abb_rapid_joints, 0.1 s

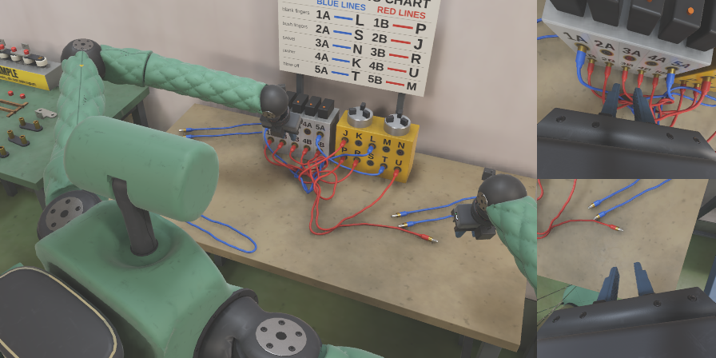R joints 76 72 -68 124 86 -74 12, 678 -327 180, 32 27 -90, 64 -76 0, 27. L joints 109 53 -114 116 65 -71 84, 793 271 132, 49 12 -87, 25 -97 1, 24. Torso joints 630. Base. Camera -256 -527 1076, 58 49 -65, 62 -78 -3
T_ROB_R: MoveAbsJ [75.5,72.2,-68.1,124.4,85.7,-74.2,11.7], vmax, fine, tool0;
T_ROB_R: g_MoveTo 27.2;
T_ROB_L: MoveAbsJ [108.5,52.7,-114.3,116.2,64.9,-70.5,83.9], vmax, fine, tool0;
T_ROB_L: g_MoveTo 24.3;
Set_torso [629.6];
Set_base [0.0,0.0,0.0];

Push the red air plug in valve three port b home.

T_ROB_L: MoveAbsJ [105.5,52.1,-114.8,113.5,62.6,-68.2,83.6], vmax, fine, tool0;
Set_base [0.0,0.1,0.0];
